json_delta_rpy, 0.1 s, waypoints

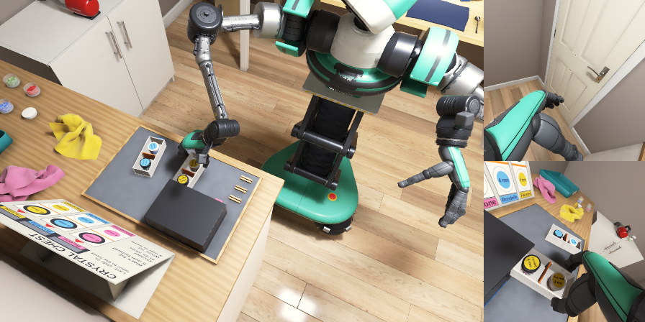R 523 -333 65, 6 1 -100, 2 -100 -1, 53, tips 16 12 124, 24 80 125, 6 80 125, -10 43 56, -22 42 51. L 499 280 294, 66 -37 -65, -36 -92 17, 96, tips 15 12 123, 21 -106 124, 4 -106 125, -13 -107 122, -28 -104 102. Base. Camera 963 56 976, -47 -24 -85, -45 89 0

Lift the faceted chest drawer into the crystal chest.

{"right": {"position": {"x": 6.8, "y": -0.7, "z": 0.4}, "rotation": {"roll": -1.6, "pitch": -0.5, "yaw": 0.8}, "grip": 0.40, "thumb": {"thumb_x": 1.6, "thumb_y": 18.9, "thumb_z": -2.9}, "index": {"index_x": -0.3, "index_y": -9.2, "index_z": -1.0}, "middle": {"middle_x": 0.5, "middle_y": -8.1, "middle_z": -1.1}, "ring": {"ring_x": -0.2, "ring_y": -0.2, "ring_z": -0.1}, "little": {"little_x": 0.3, "little_y": 0.0, "little_z": -0.1}}, "left": {"position": {"x": 0.2, "y": -0.1, "z": -0.1}, "rotation": {"roll": -0.2, "pitch": 0.0, "yaw": -0.6}}, "base": {"forward": 0.1, "left": 0.7, "turn_left": 0.0}}
